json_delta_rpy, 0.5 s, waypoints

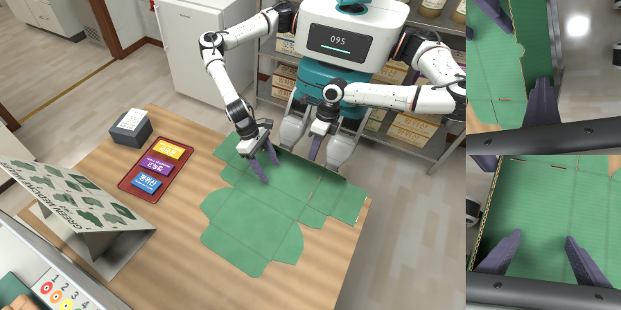R 512 -37 819, 0 51 -86, 100 -1 0, 78. L 410 70 852, 23 0 -97, -97 0 -23, 0. Base. Camera 1057 178 1620, -52 -36 -77, -53 85 -4

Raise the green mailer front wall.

{"right": {"position": {"x": -2.5, "y": 0.0, "z": -5.3}, "rotation": {"roll": -0.3, "pitch": 0.4, "yaw": 0.2}}, "left": {"position": {"x": 3.0, "y": 1.4, "z": -5.2}, "rotation": {"roll": 0.3, "pitch": 0.3, "yaw": 0.3}}, "base": {"forward": 0.1, "left": 0.0, "turn_left": 0.0}}
